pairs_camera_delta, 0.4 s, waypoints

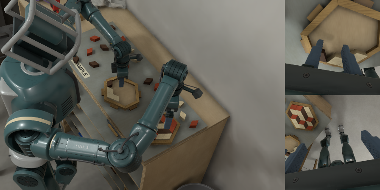R 85 58 1424, -8 63 77, -3 77 -63, 110. L -102 -65 1921, -8 62 78, 16 78 -60, 38. Base. Camera 1527, 8 -63 -77

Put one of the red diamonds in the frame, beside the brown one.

R: position x=+0 y=+0 z=+0 | L: position x=+13 y=-61 z=+51 rotation rx=+3.0 ry=-22.1 rz=-28.2 grip=+3 | base forward=+0 left=+0 turn_left=+0.0
